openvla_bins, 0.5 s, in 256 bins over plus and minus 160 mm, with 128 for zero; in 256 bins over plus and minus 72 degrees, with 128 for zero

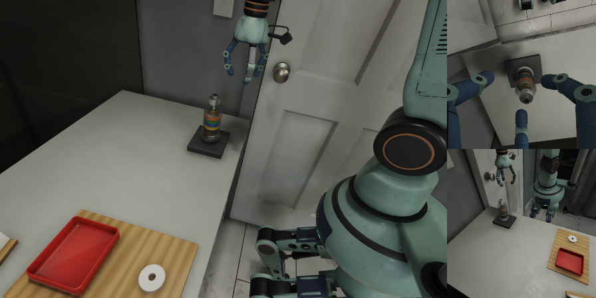R 58 -212 673, -13 78 62, -81 28 -52, 66, tips 0 -48 147, 32 19 147, -32 19 147. Base. Camera 521, 13 -77 -62

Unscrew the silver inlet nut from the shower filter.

102 122 130 123 156 151 39 128 146 124 112 119 121 144 119 121 128 128 128
